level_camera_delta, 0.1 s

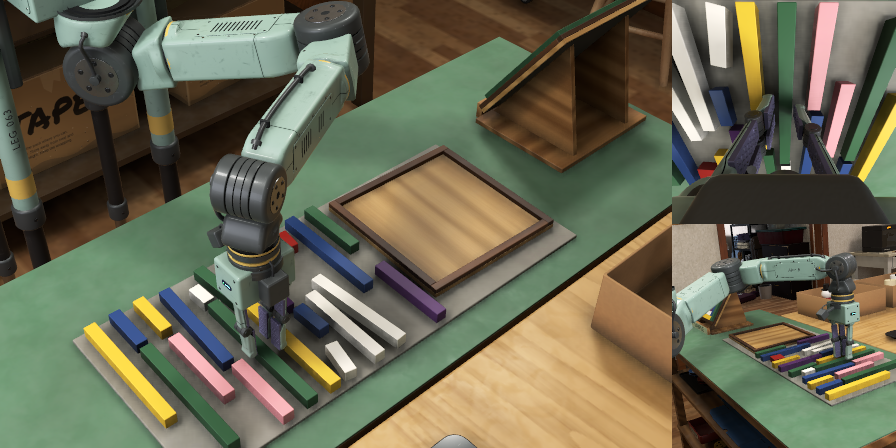R -96 927 843, 0 100 0, -76 0 -65, 24. Base. Camera 1769, 0 66 75, 100 0 0

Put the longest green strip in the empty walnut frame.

R500506499500500500500 B500500500
